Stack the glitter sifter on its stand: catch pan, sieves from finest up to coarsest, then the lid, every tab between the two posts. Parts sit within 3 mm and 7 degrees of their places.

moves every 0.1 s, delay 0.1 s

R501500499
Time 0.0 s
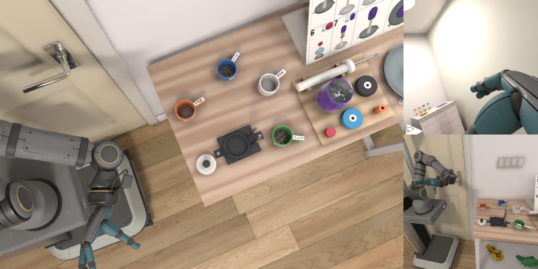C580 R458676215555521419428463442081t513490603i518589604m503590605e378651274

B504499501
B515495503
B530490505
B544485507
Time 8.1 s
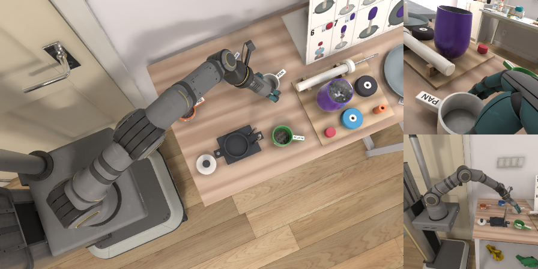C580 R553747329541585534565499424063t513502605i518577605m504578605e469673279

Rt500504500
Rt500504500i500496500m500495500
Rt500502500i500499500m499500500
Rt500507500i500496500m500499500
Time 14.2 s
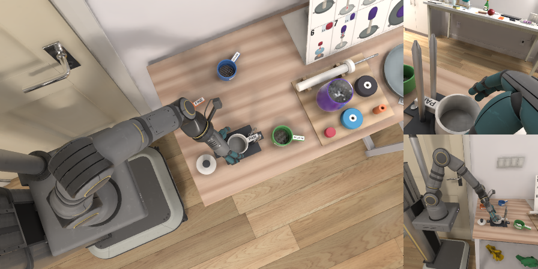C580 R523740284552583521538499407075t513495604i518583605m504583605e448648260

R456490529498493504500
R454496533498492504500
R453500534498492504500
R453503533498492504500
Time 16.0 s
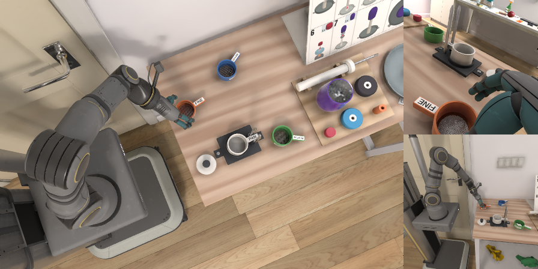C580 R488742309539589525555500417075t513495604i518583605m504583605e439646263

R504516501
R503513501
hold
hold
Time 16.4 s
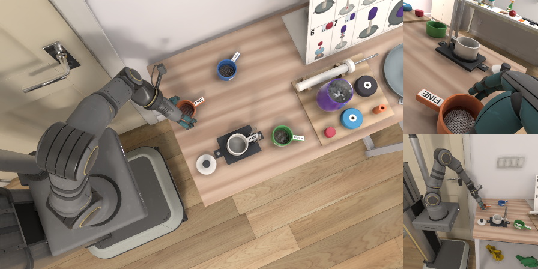C580 R489747309539589525556500417075t513495604i518583605m504583605e442648267

hold
R500500499500500501500
hold
hold
hold
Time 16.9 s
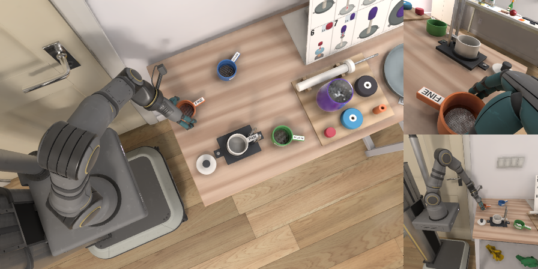C580 R489748309538589525556500417075t513495604i518583605m504583605e443648267

Rt500506500i500494500m500494500
Rt500512500i500489500m500489500
Rt500504500i500498500m500499500
Ri500500499m500499500
Rt500503500i500496500m500496500
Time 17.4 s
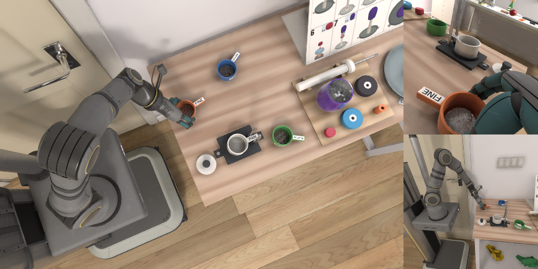C580 R489748309538589525556500417062t513503605i518577606m504577605e442648267

Ri500497500m500497500
Rt500510500i500495501m500497500
Rt499500500i500499500
Rt500504500i500495500m500497500
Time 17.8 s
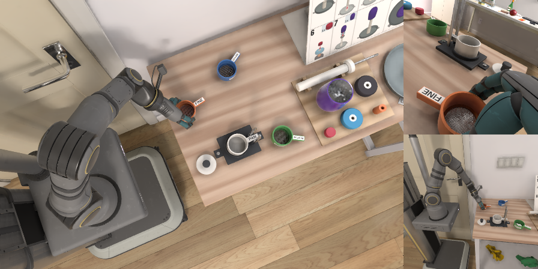C580 R489748309538589525556500417057t513505605i518575606m504575605e442648267

Rt501508500i499492500m500496500
Rt501513500i499491500m500495500
hold
R501497500t501514500
R501492499
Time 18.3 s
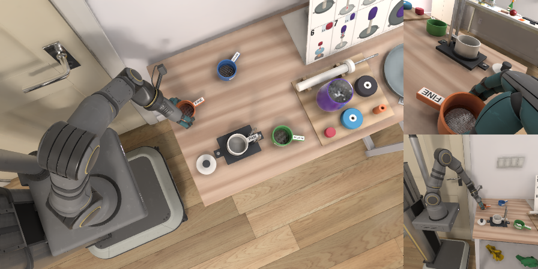C580 R489748309538589525556500417055t513505605i518573605m504573605e442648267

R505483496t501513499
R512474491
R521470483500502499500
R531472474500503499500
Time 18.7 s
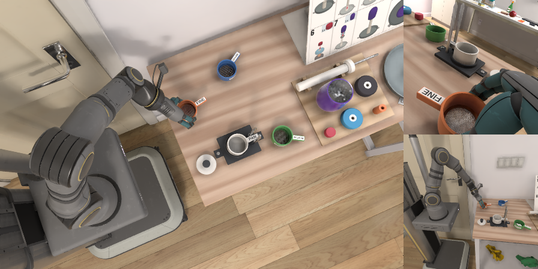C580 R491742308538589526556500417055t513505605i517573606m503573606e440647264

R537476468500505499500
R541480464500506500500
R541483463500507500500
R541488461500508500500
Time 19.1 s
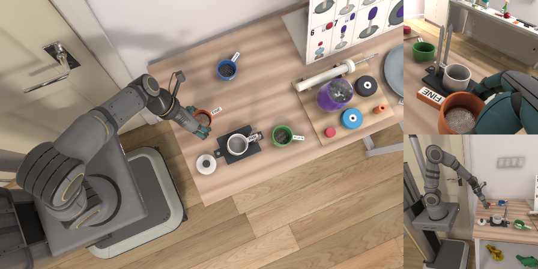C580 R503734298540589523551500414055t513505604i517573606m503573606e437644257

R540494461500508500500
R537502462500508500500
R531507468500506500500
R522508476500504500500
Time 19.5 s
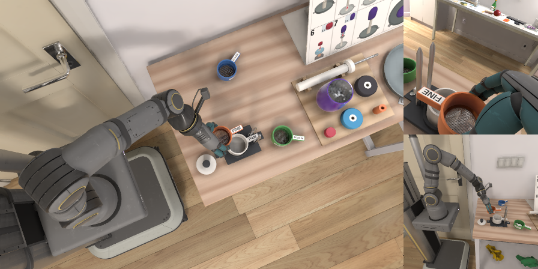C580 R516733285541589520543500410055t513505604i517573606m503573606e439644254

R514506485
hold
R503501497500501500500
hold
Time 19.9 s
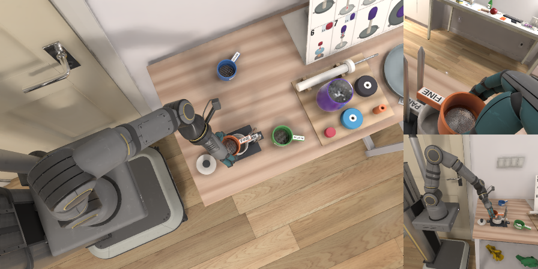C580 R520735280542589519541500409055t513505604i517573606m503573606e442645255

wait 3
R500500500
R500500501
Rt500513499i500491499m500495499
hold
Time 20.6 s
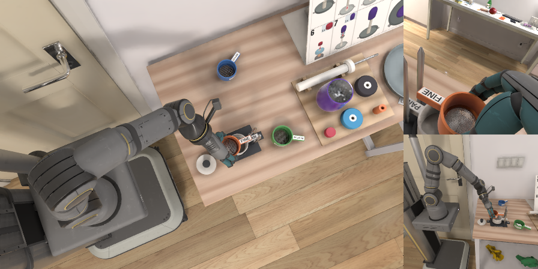C580 R520735280542589519540500408055t513505604i517573606m503573606e442645255

hold
Rt500512500i500493500m500496500
Rt500510500i500494500m500497500
Rt500509500i500495500
R501500499
R502501498499501500500t500510500i500494500
R503502499498501500500
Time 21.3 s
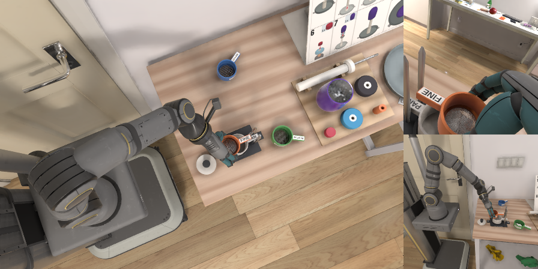C580 R520735280542589519540500408055t512505604i518573605m503573605e442645255

R505501500
R507501502t501511500
R510500503i500493500
R512500504
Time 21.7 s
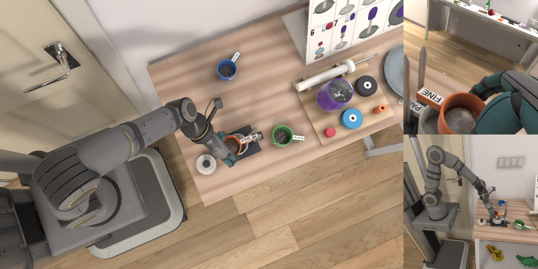C580 R522735280542589517539498408055t512505604i518573605m503573605e444645256

R513500505
R512501505
R510503504
R507506503
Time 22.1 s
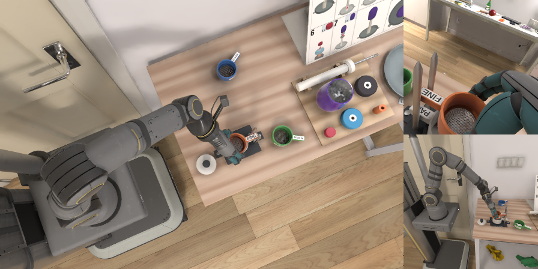C580 R526735282542589517539499408055t512505604i518573605m503573605e447647257

R505507501
R502507500
R501505500
R500503500
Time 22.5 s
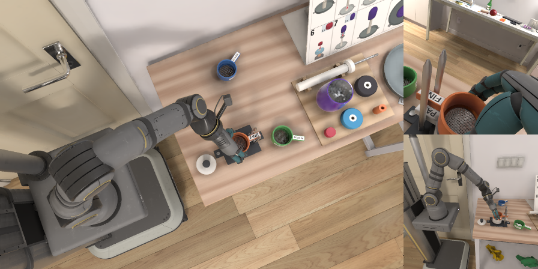C580 R527737283542589516539498408055t512505604i518573605m503573605e449648258

hold
hold
Rt501509500i499495500
Rt500503500i500498500m500499500
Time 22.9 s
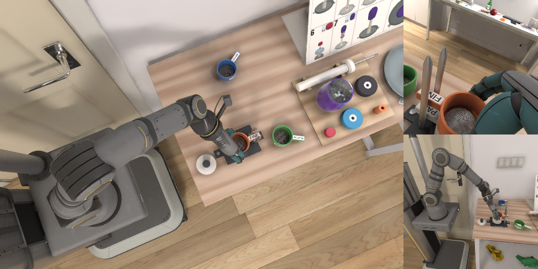C580 R527738283542589517539499408055t513505604i518573605m503573605e449648259

Rt500499500i500501500m500501500
Rt499499500i500501500m500502500
Rt499498500i500502500m500502500
Rt500498500i500502500m500503500
Rt500495500i500506500m500506500
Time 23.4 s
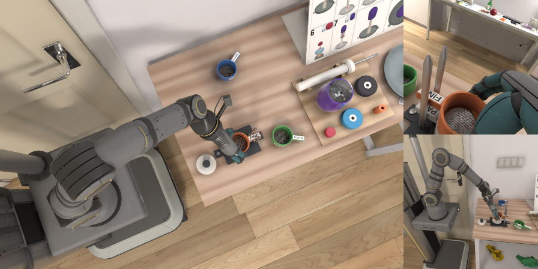C580 R527738283542589517539499408060t513503604i518575605m503575605e449648259

Rt500493500i500508500m500508500
hold
hold
R500499499
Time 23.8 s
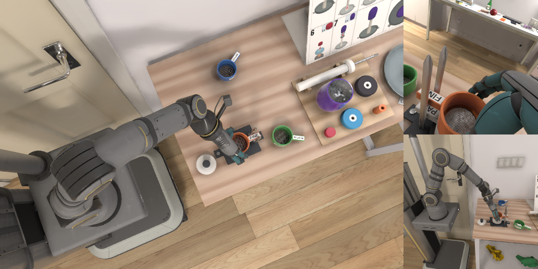C580 R527738283542589517539498408075t513495604i518583605m503583605e449648259

R500494499
R500487500500501500500
R505476506500503501500
R513467512500506501500
R529464517500508501500
